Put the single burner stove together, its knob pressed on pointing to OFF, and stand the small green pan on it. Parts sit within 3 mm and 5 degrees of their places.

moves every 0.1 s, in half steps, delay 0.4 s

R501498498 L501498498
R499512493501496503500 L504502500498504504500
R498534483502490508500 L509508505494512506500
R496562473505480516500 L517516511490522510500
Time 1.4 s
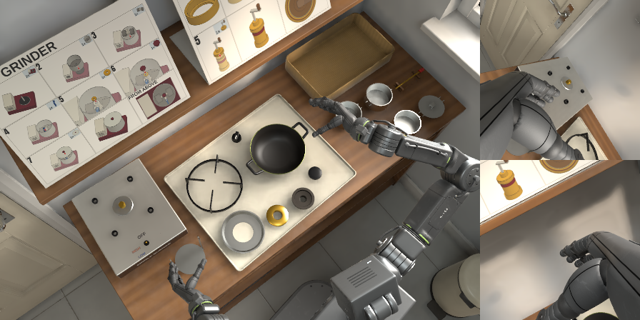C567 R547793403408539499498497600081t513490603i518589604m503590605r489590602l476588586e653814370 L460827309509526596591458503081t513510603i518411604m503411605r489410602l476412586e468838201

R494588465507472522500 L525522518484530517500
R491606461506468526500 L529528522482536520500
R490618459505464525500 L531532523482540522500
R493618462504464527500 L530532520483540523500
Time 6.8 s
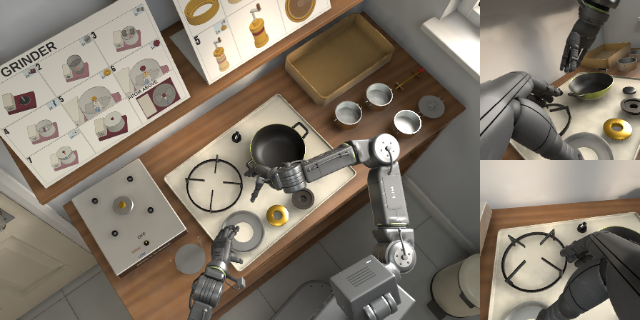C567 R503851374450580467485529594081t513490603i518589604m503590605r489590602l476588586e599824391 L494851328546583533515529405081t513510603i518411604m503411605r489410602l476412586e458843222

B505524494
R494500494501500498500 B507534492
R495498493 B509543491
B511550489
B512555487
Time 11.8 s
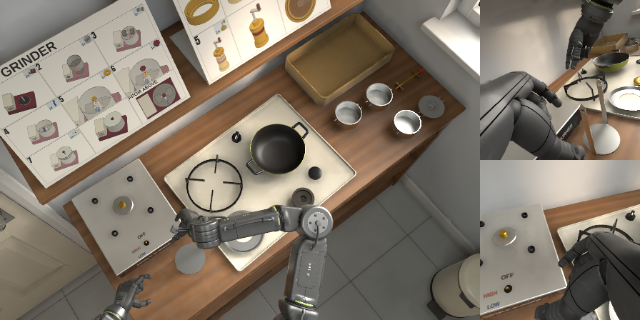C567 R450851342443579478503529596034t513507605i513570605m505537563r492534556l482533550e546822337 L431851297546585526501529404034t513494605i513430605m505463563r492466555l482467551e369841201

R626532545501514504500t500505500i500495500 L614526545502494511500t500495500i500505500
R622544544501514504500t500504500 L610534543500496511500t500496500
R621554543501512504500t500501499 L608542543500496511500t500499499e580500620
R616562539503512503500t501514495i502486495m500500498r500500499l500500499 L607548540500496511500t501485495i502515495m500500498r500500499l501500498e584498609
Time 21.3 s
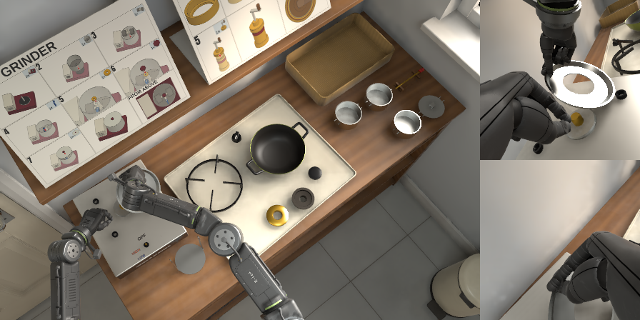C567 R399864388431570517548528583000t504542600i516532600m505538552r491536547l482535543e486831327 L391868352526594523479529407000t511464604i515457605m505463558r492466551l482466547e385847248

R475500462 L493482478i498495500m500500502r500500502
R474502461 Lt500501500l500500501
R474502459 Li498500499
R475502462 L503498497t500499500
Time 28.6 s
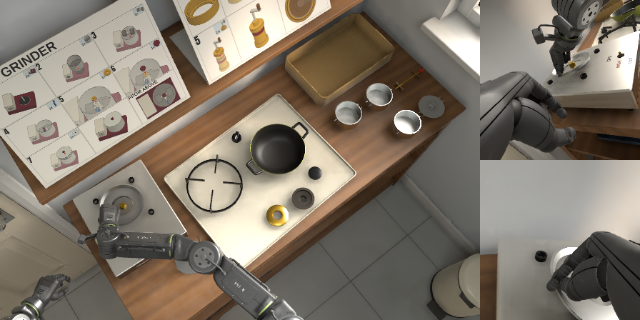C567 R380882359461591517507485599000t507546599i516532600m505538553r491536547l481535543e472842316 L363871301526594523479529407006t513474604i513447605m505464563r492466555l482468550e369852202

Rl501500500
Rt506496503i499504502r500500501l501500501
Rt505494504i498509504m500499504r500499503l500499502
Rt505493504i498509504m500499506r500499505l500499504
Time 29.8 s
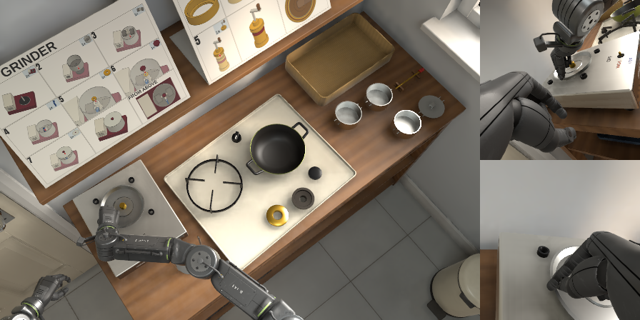C567 R380884359464591518507483598000t507544602i516533602m505537559r492534554l482533549e470844313 L363871301526594523479529407006t513474604i513447605m505464563r492466555l482468550e370852202

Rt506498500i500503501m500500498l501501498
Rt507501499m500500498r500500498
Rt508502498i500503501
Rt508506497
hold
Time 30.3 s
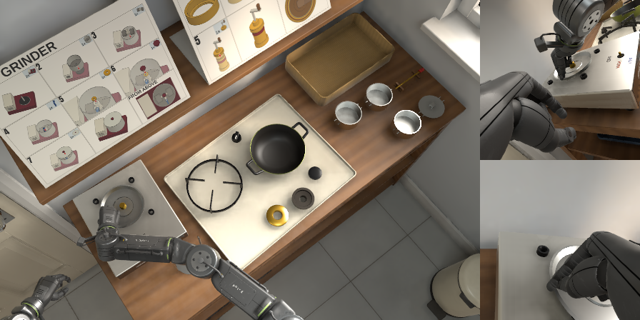C567 R380885359464592518507483598000t507544601i516532601m505537558r492534552l482533547e470844313 L363871301526594523479529407006t513474604i513447605m505464563r492466555l482468550e370852202

hold
hold
hold
hold
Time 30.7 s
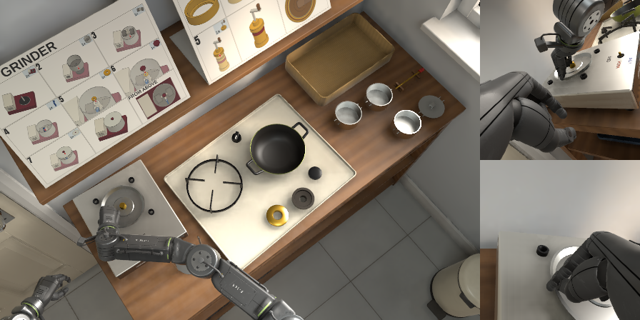C567 R380885359464592518507483598000t508544600i516533602m505537556r492534550l483534545e470844314 L363871301526594523479529407006t513474604i513447605m505464563r492466555l482468550e370852202

hold
R504472499
R504446499
R504434499
R505440498
R503460497
hold
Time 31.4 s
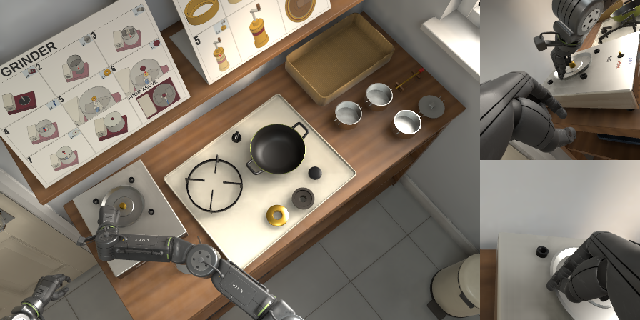C567 R380883359464592518507483598000t508544599i516533602m505537556r492534550l483534545e470843314 L363871301526594523479529407006t513474604i513447605m505464563r492466555l482468550e369852202

hold
hold
hold
R504494499 L504494499
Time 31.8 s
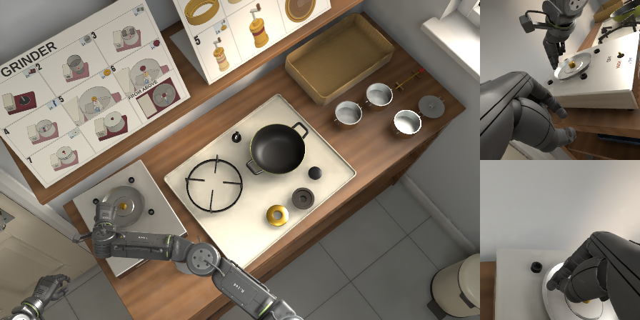C567 R380874359464592518507483598000t508544599i516533602m505537556r492534550l483534545e471839314 L363871301526594523479529407006t513474604i513447605m505464563r492466555l482468550e369852202

R504486499e497488497 L503486499e499486502
R504470499e497472497 L503470499e499470502
R505454498e497456497 L503454499e499454502
R507440498e498446495 L504440499e501446504
R507434498e496446494 L504434499e500446506
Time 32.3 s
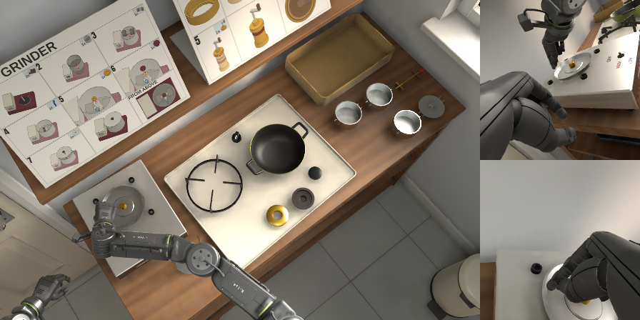C567 R380873359464592518507483598000t508544599i516533602m505537556r492534550l483534545e470838313 L363871301526594523479529407006t513474604i513447605m505464563r492466555l482468550e369852202

R504442499e496452494 L504442499e500452506
R504446499e496454494 L503444499e501452504
R503452499e496454494 L503450499e501452504
R504446499e496450494 L502446501e501448504
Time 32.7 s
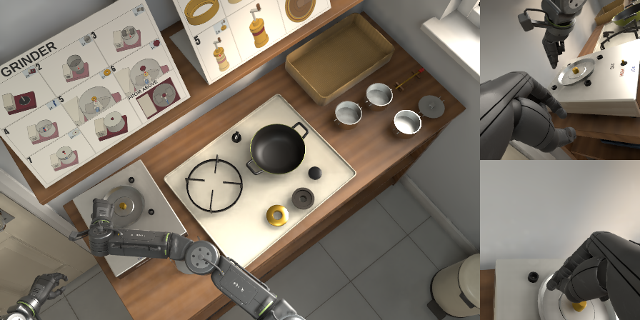C567 R380866359464592518507483598000t508544599i516534602m505537556r492534550l483534545e471832314 L363863301526594523479529407006t513474604i513447605m505464563r492466555l482468550e369845202

R505448498e496454494 L504450499e501452504
R505452498e495458496 L504452499e501456504
R505450498e495456496 L504450499e501454504
R504448499e495450496 L503448499e501448504
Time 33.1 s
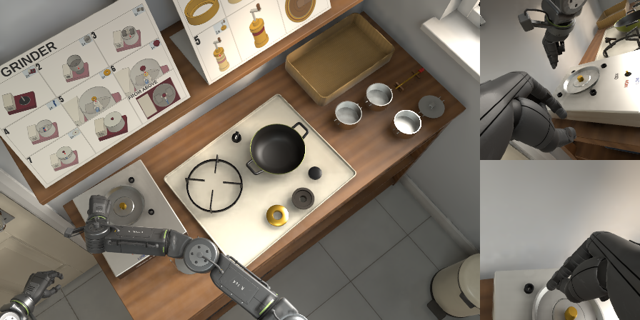C567 R380857359464592518507483598000t508544599i516534602m505537556r492534550l483534545e470823313 L363854301526594523479529407006t513474604i513447605m505464563r492466555l482468550e369837202

R504446499e495446496 L503446499e501444504
R504452499e495450496 L503450499e501446503
R505464498e495462496 L504462499e501458503
hold
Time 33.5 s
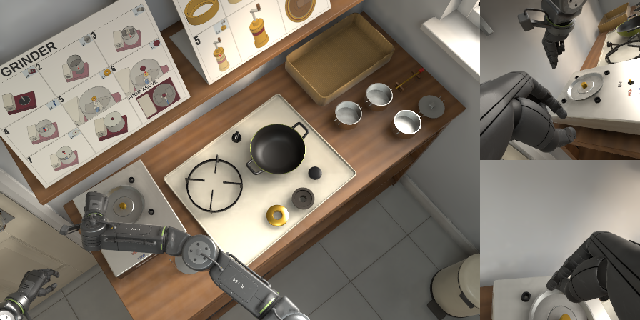C567 R380848359464592518507483598000t508544599i516534602m505537556r492534550l483534545e470815313 L363845301526594523479529407006t513474604i513447605m505464563r492466555l482468550e369828202

hold
Ri500501500
R504496499
hold
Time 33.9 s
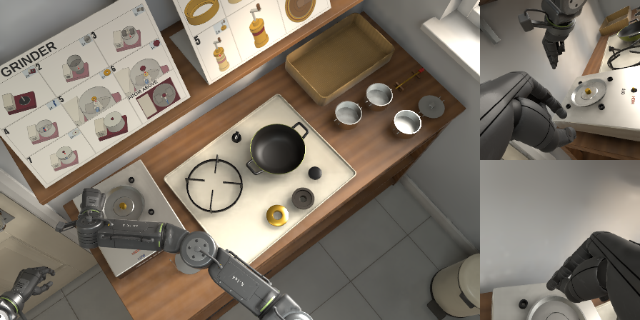C567 R380841359464592518507483598000t508544599i516534602m505537556r492534550l483534545e470806314 L363838301526594523479529407006t513474604i513447605m505464563r492466555l482468550e369819202

hold
hold
B501498499
B502491496
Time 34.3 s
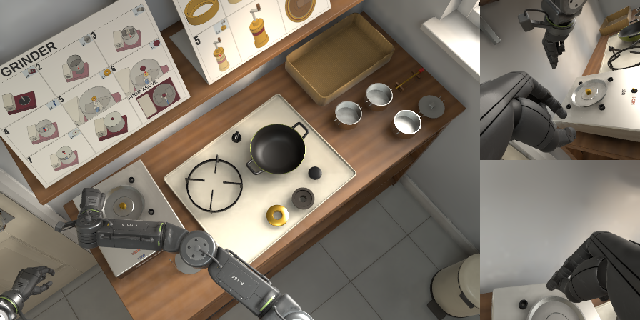C567 R380841359464592518507483598000t508544599i516534602m505537556r492534550l483534545e470805314 L363838301526594523479529407006t513474604i513447605m505464563r492466555l482468550e369818202

B503481491
B505472486
B507464482
B508456479
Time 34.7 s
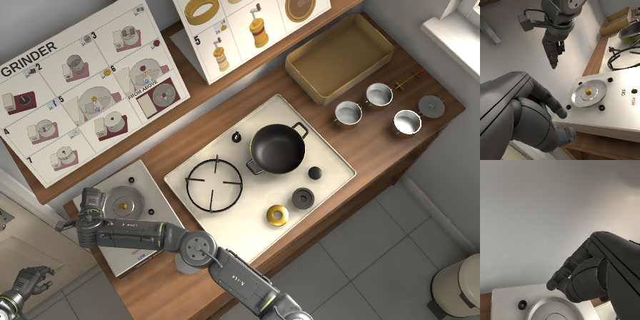C567 R381840359464592518507483598000t508544599i516533602m505537556r492534550l483534545e471805314 L363838302527594524479529407006t513474604i513447605m505464563r492466555l482468550e370818202

B508449475
B509443472
B510439470
B510435468
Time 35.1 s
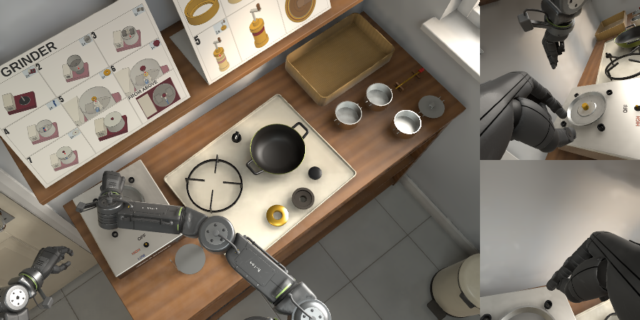C567 R397840375465592520511483598000t508544599i516533602m505537556r492534550l483534545e483805324 L377838318527594522475529408006t513474604i513447605m505464563r492466555l482468550e377818216

B510433466
B510432466
B511432466
B511433467
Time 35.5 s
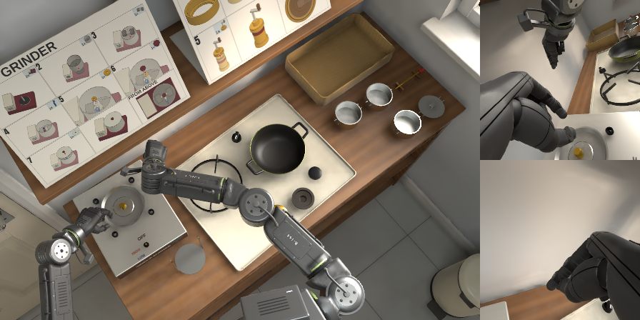C567 R428840401467592523520483597000t508544599i516533602m505537556r492534550l483534545e508805342 L403838346529594520467529410006t513474604i513447605m505464563r492466555l482468550e394818243

R504498496 B510436469
B509440471
B509446473
B508452476
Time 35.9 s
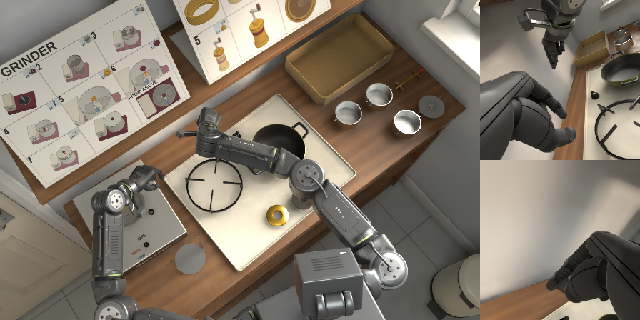C567 R469840428469592526530483594000t508544599i516533602m505537556r492534550l483534545e542805361 L438838377531594517458529414006t513474604i513447605m505464563r492466555l482468550e418818274

B507460479
B505467484
B504476488
B503485493
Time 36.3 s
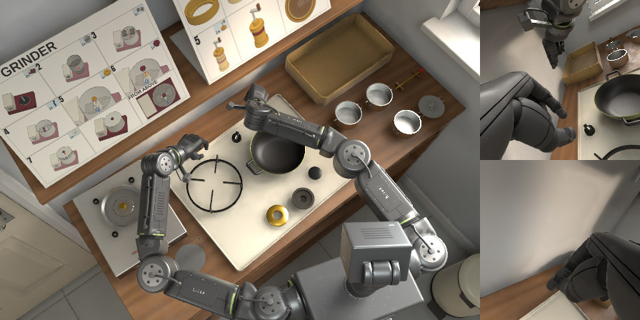C567 R505840448471591528538483591000t508544599i516534602m505537556r492534550l483534545e573805376 L470837400532594514451529418006t513474604i513447605m505464563r492466555l482468550e442818300

hold
hold
hold
hold
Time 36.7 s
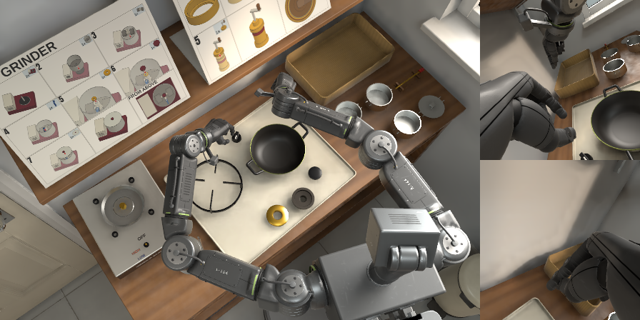C567 R525840457473591530542484589000t508544599i516534602m505537556r492534550l483534545e591805382 L488837410533594512447529420006t513474604i513447605m505464563r492466555l482468550e457818314

hold
hold
hold
hold
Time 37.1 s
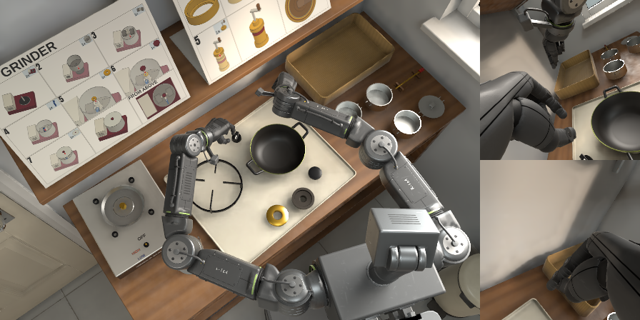C567 R524840457473592530542483589000t508544599i516534602m505537556r492534550l483534545e593805383 L487838410533593512447529420006t513474604i513447605m505464563r492466555l482468550e458818315

hold
hold
hold
hold
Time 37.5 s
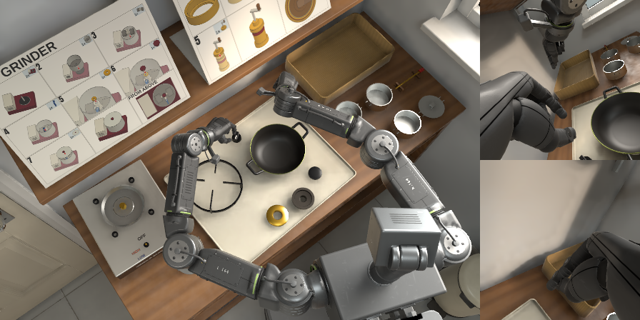C567 R525841458473592530542483589000t508544599i516534602m505537556r492534550l483534545e593805383 L488838411533594512447529420006t513474604i513447605m505464563r492466555l482468550e458818315

hold
E502500
E519504
E548511
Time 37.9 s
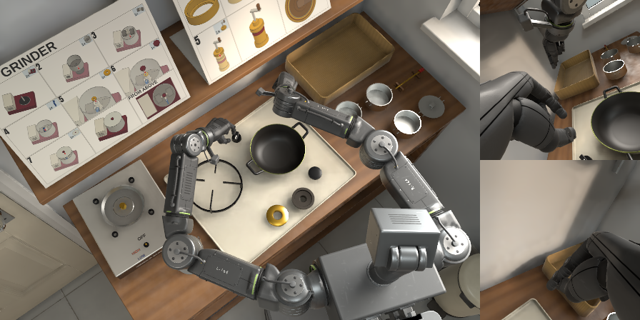C567 R525840458473592530542483589000t508544599i516534602m505537556r492534550l483534545e593805383 L488838410533594512447529420006t513474604i513447605m505464563r492466555l482468550e458818315

E580519
E600524
E601524
E582519
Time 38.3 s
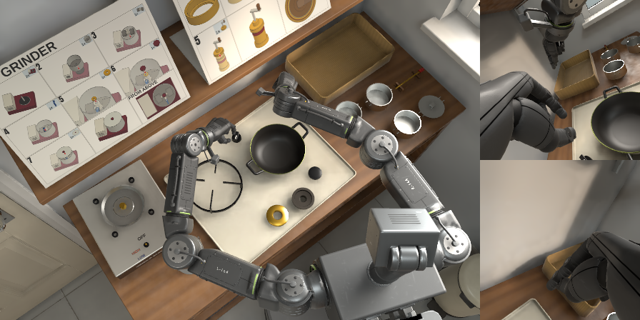C567 R525840458473592530542483589000t508544599i516534602m505537556r492534550l483534545e593805383 L488838410533594512447529420006t513474604i513447605m505464563r492466555l482468550e458818315

E550511
hold
hold
hold
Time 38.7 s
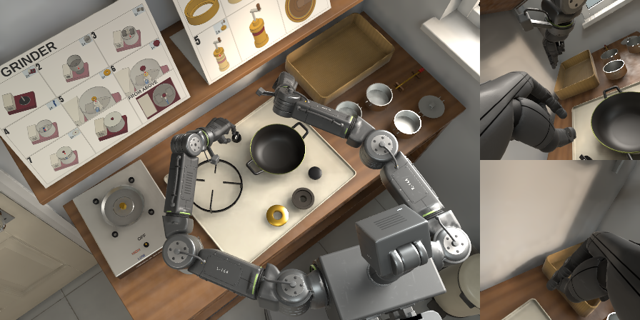C567 R525840458473592530542483589000t508544599i516534602m505537556r492534550l483534545e593805383 L488838411533594512447529420006t513474604i513447605m505464563r492466555l482468550e458818315

hold
hold
hold
hold
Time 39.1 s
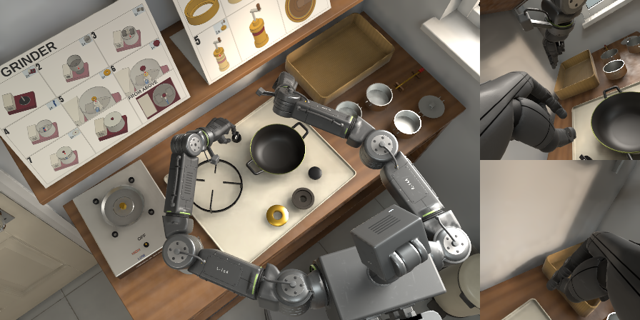C567 R525840458473592530542483589000t508544599i516534602m505537556r492534550l483534545e593805383 L488838410533594512447529420006t513474604i513447605m505464563r492466555l482468550e458818315

Lt500505502i500493502m500500506
Lt499517502i501480502m499494521
Lt500529500i503471500m498473537
Lt500530498i506472497m500457535
Lt501521497m501457519
Li504492498m501470505
Lt500504499i502498499
hold
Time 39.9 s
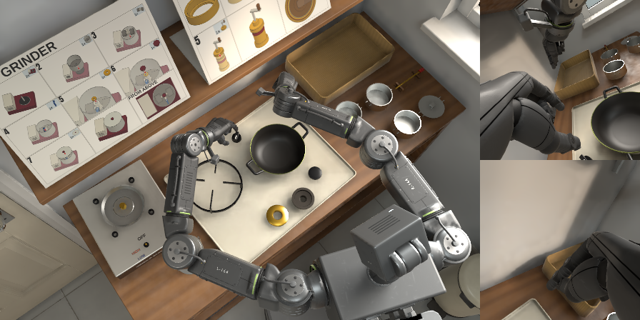C567 R525840458473592530542483589000t508544599i516534602m505537556r492534550l483534545e593805383 L488838410533594512447529420034t512490606i514428608m504457586r492466555l482468550e458818315

hold
L517506491499498502500
L536520482496496502500
L561536469493492503500
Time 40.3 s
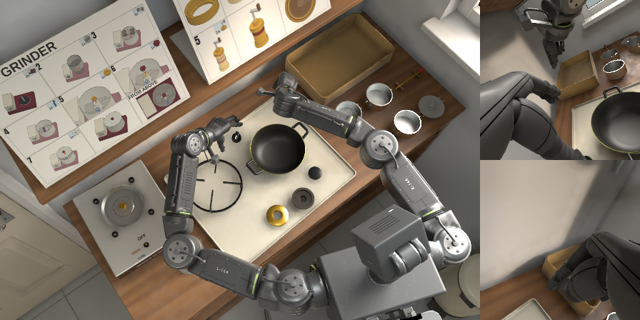C567 R525840458473592530542483589000t508544599i516534602m505537556r492534550l483534545e593805383 L488838410533594512447529420081t513510603i520412605m505412606r492466555l482468550e458818315

L583550459491488504500
L594558451488486505500
L603562447488484505500
L603564447488484505500
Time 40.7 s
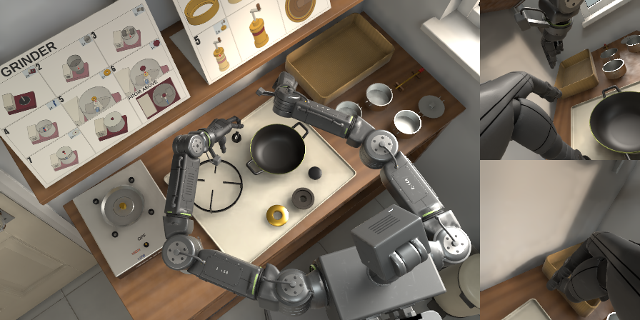C567 R525841458473592530542483589000t508545599i516534602m505537556r492534550l483534545e593805383 L490839410532594512448528420081t513511603i520414605m505411605r492466555l482468550e458818314

L606564447489486503500
L605564448489486503500
L605564448488486505500
L605564448488484505500
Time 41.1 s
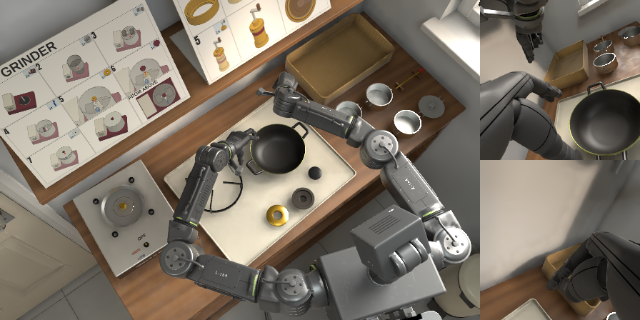C567 R525840458473592530542483589000t508545599i516534602m505537556r492534550l483534545e593805383 L504848402529595508454522414081t513511603i520414605m505411605r492466555l482468550e456820309

L603564447488484505500
L602566449488484505500e528540547
L600568450488484505500
L588572457488484505500
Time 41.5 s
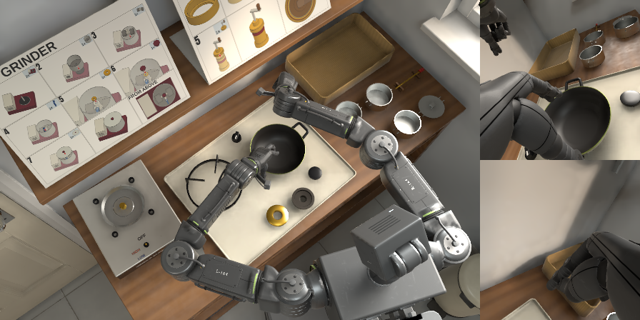C567 R525840458473592530542483589000t508545599i516534602m505537556r492534550l483534545e593805383 L521860394526597504461515409081t513511603i520414605m505411605r492466555l482468550e457822310

L571578467490486506500
L548574478491488504500
L528562489493492503500
L514542492496494502500
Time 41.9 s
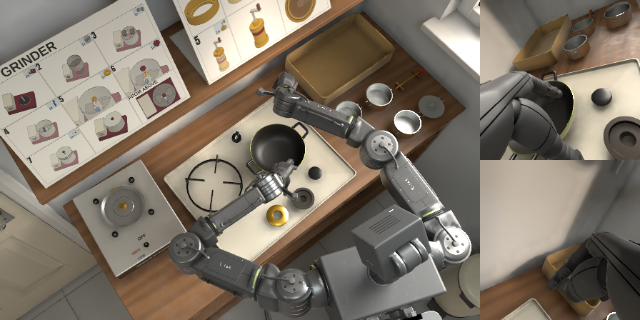C567 R525840458473592530542483589000t508545599i516534602m505537556r492534550l483534545e593805383 L538871385523597500469507405081t513511603i520414605m505411605r492466555l482468550e461829317

hold
hold
L503500499
hold
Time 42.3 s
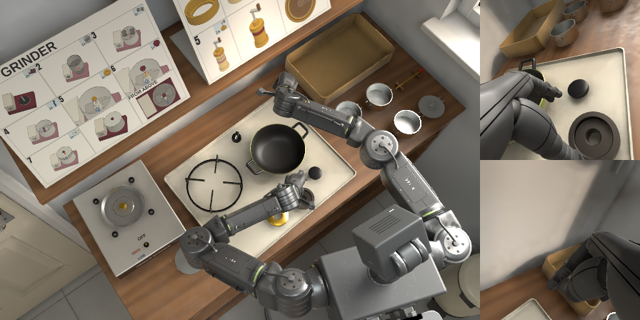C567 R525840458473592530542483589000t508545599i516534602m505537556r492534550l483534545e593805383 L547884381521598495476501403081t513511603i520414605m505411605r492466555l482468550e467838322

hold
hold
hold
hold
L504498500
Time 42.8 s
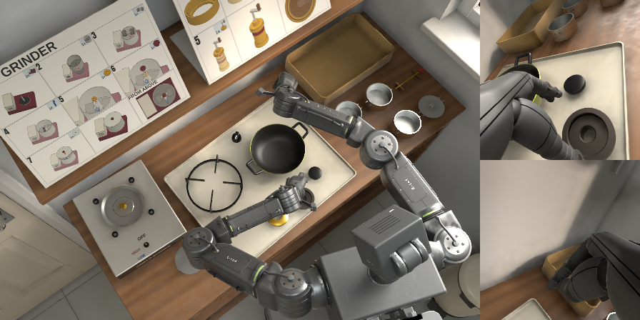C567 R525840458473592530542483589000t508545599i516534602m505537556r492534550l483534545e593805383 L548887381520598495477500403081t513511603i520414605m505411605r492466555l482468550e468840322

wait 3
L504504498
L507524497
L510546494
L513560494
L512560495
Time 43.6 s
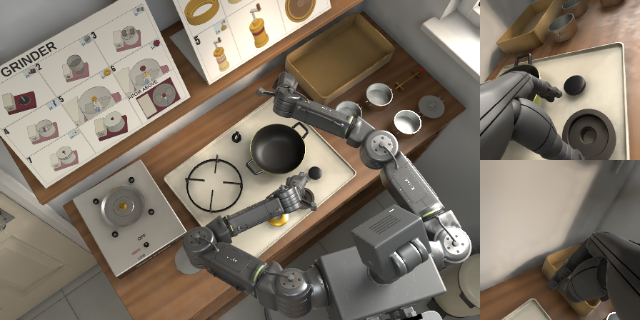C567 R525840458473592530542483589000t508545599i516534602m505537556r492534550l483534545e593805383 L548886381520598495477500403081t513511603i520414605m505411605r492466555l482468550e468840322

L512554495
L510544494
L509528496
Le502502504
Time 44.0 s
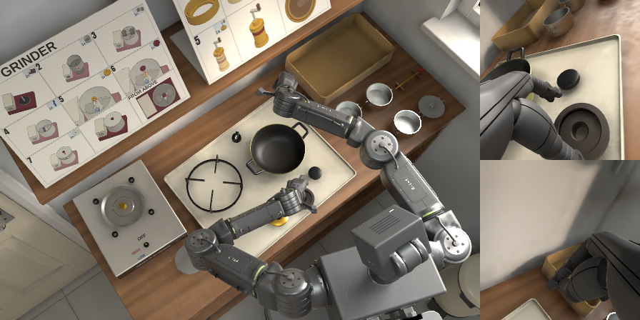C567 R525840458473592530542483589000t508545599i516534602m505537556r492534550l483534545e593805383 L549894380520598495477500403081t513511603i520414605m505411605r492466555l482468550e469843322

hold
L501500498i500496499
Li500495498
Li500497499
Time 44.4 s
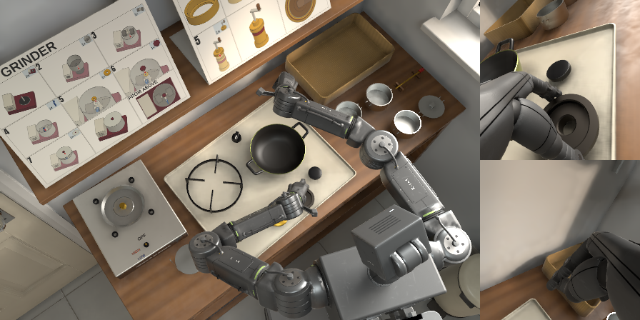C567 R525840458473592530542483589000t508545599i516534602m505537556r492534550l483534545e593805383 L551901380520598495477500403081t513511603i520414605m505411605r492466555l482468550e472848321

Lt500495501i500507501m500505500
hold
Lt500495501i500507501
Lt500493500i500499500m500505500
